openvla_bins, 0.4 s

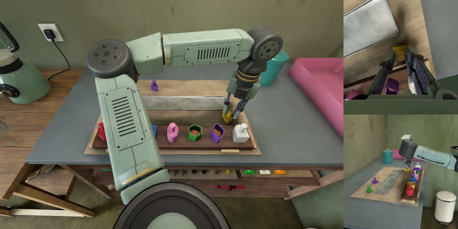R 221 -16 560, 0 65 76, 92 30 -25, 26. Base. Head 0 50. Camera 1297, 0 -65 -76

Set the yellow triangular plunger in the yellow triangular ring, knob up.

128 128 128 128 128 128 33 128 128 128 128 128
